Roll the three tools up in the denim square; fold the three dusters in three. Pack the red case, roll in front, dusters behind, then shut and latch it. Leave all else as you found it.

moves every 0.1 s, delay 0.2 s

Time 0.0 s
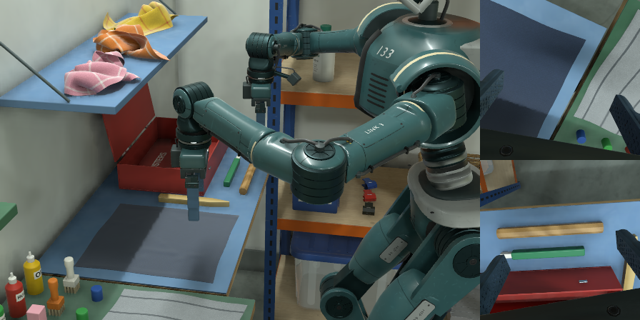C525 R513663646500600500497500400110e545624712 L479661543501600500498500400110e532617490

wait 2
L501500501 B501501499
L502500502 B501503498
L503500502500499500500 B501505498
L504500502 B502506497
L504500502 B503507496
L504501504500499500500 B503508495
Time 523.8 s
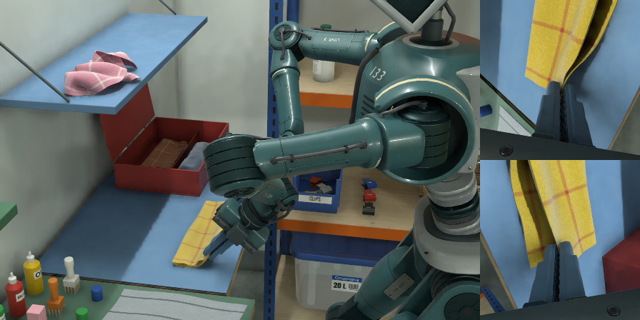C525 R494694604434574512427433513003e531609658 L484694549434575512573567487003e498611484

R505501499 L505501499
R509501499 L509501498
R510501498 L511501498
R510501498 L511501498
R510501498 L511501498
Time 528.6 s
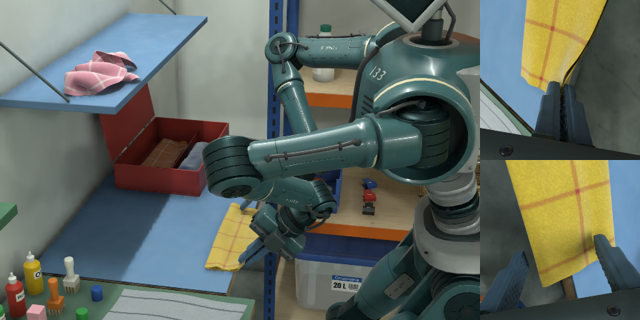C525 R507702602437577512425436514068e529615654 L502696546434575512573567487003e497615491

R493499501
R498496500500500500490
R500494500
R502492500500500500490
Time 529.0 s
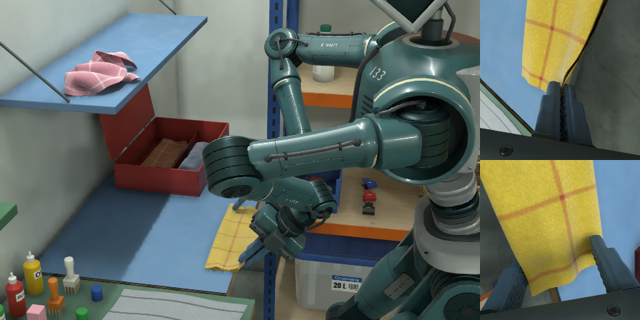C525 R503702603437577512424436514057e528612654 L502697546434575512573567486003e497615491

R503490500
R503489500
R502493500
hold
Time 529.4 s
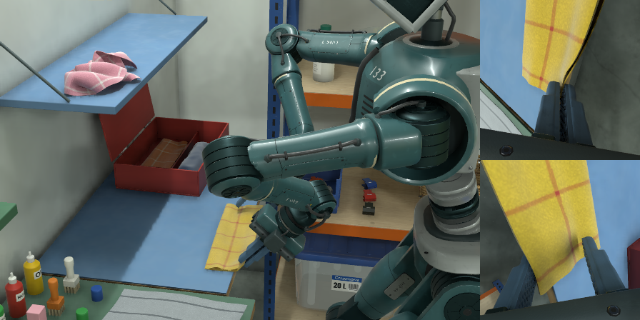C525 R504698603437577512424436514046e529610655 L502696546434575512573567486003e497615491

hold
hold
R504502499500500502503
R508504498501500504507e496509492
R509505498501500504500e490500483
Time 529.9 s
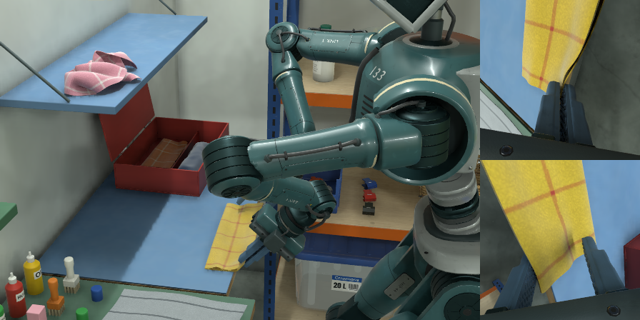C525 R504697603437577512424436514046e529609655 L502696546434575512573567487003e497615491

R506504500501500505500e486492475
R503503501501503506500e488498476
R503504501502506507505e491510479
R503505502502508507500e494516483
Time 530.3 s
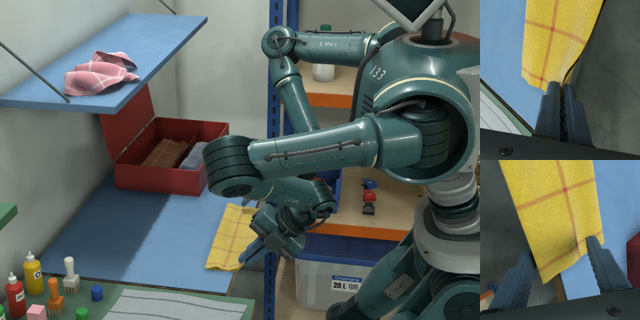C525 R508698602432572513429431513053e525609648 L502696546434575512573567487003e497615491

R502505502502508507500
R501504502502508507500
R501504502502507507500
R500503502502504504500
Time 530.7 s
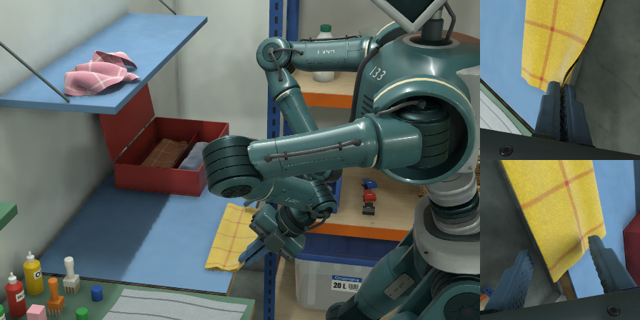C525 R509700603427564522438423518058e523615641 L502696546434575512573567487003e497615491

R500501501501501501503
R500500500500500500500
hold
hold
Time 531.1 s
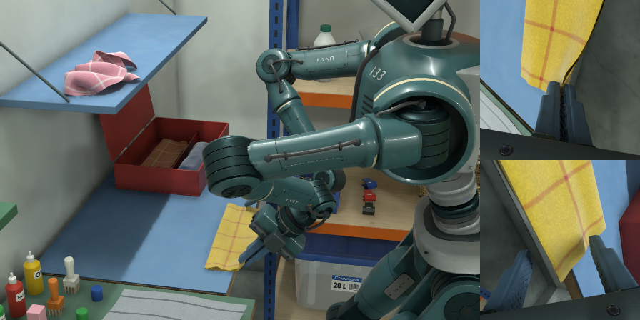C525 R509702604424559528445419520061e523620638 L502696546434575512573567487003e497615491

hold
R495502498
R490504497500500500497
R492506498
R497507499
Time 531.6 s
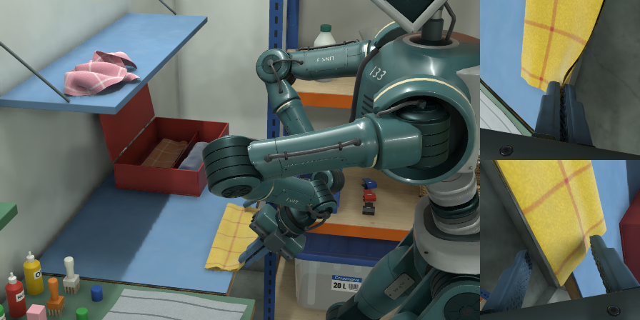C525 R507702603424559528445419520061e523620638 L502696546434575512573567486003e497615491

R500507500
R500505500e499501497
R500503500e499500496
hold
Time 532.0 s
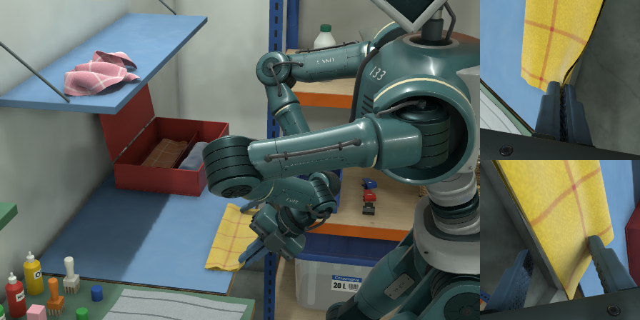C525 R506705603424559528445419520058e523622637 L502696546434575512573567486003e497615491

R501501500
R502501500 L501501500
R505502499 L502500500
R507502499 L502500500
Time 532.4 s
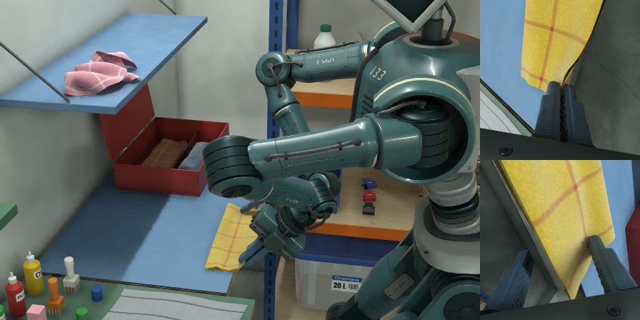C525 R506705603424559528445419520058e522622636 L502697546434575512573567487003e497615491

R509501499 L503500500
R509501498 L503500499
R506501499
hold
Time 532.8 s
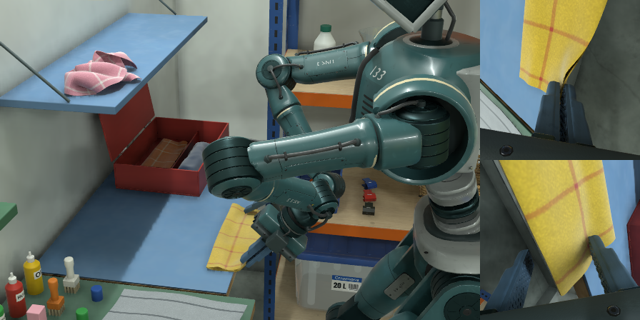C525 R509705603424559528445419520058e522623636 L504697546434575512573567486003e497615491

R501501500
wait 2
R499499500500500500491
R497497501500500500482
R497497501
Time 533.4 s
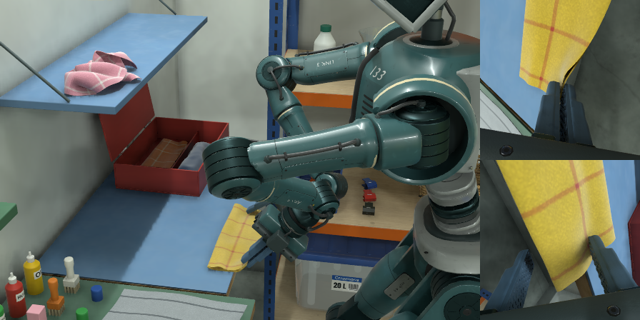C525 R510705602424559528445419520058e523624635 L504696545434575512573567486003e497615491

R498498501499500498489
R498498501
R498499501500500499492
R498498501
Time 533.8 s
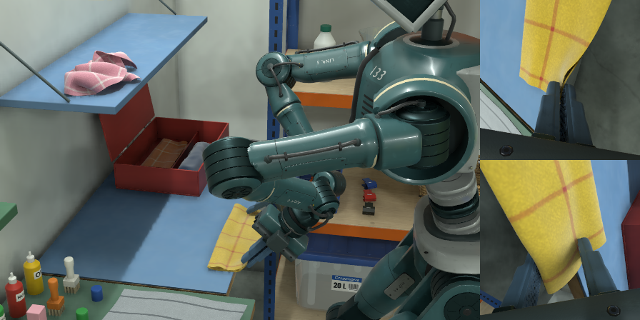C525 R508703603424558528446418520034e522621636 L504696545434574512573567487003e497615491

R499500501
hold
R500500500499500499497
R500500500499500499496
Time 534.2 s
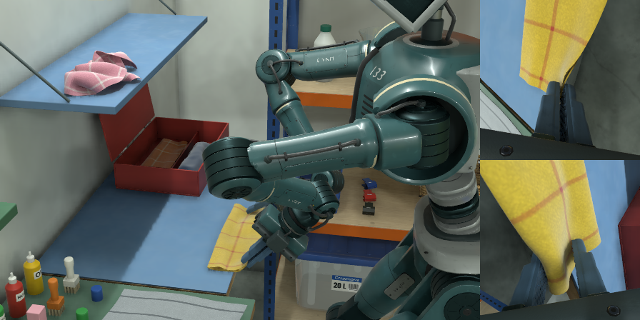C525 R507702603424558528445419520026e522620637 L504697545434575512573567487003e497615491

R501500500
R502499500e499498497
R502498500500500500497
R503496499 L500500500
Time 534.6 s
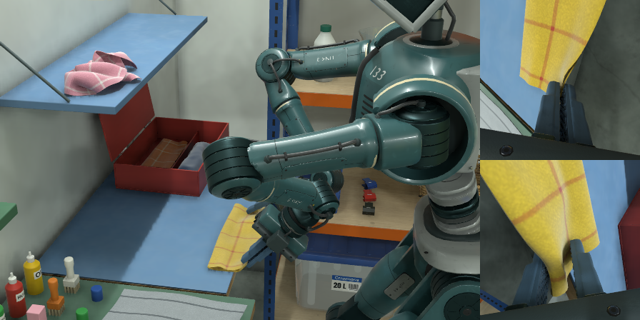C525 R507701603424559528445419521023e522620637 L504696545434575512573567486003e497615491

R503496499
R501497499
R500499500
hold
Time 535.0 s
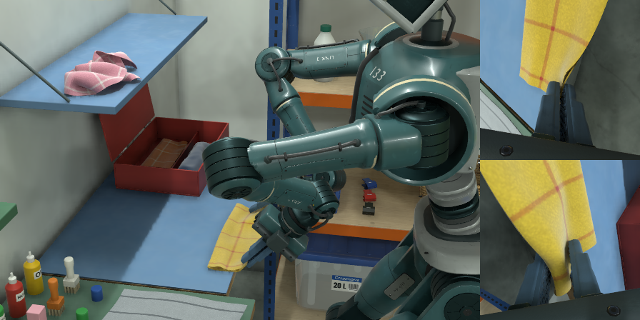C525 R509700603424559528445419521020e522619637 L504696545434575512573567487003e497616491

hold
R501499500500500500497
R501499500500500500504
R501499499
R501499499
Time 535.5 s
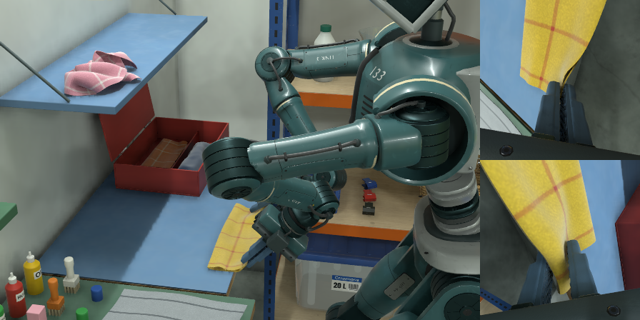C525 R509700603424559528445419521014e522619637 L504697545434575512573567487003e497616491

R501499499
R501499500
hold
hold
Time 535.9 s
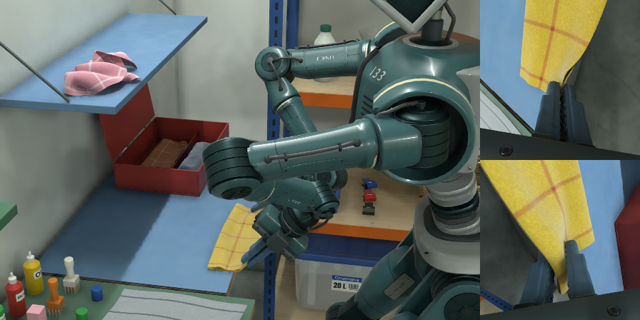C525 R509699603424559528445419521014e522619636 L504697545434575512573567486003e497616491

R500500500500500500493
R500500500500500500493
R500500500500500500493
hold
hold
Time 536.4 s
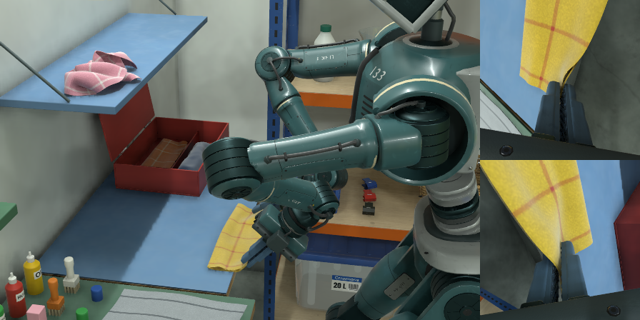C525 R509699603424558528445419521005e522618637 L504697545434575512573567486003e497616491

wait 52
R496496500500500497500 L497493501
R492491501500499494500 L493487502
R489488502500498494500 L491484502
R489487502500498495500 L492484502
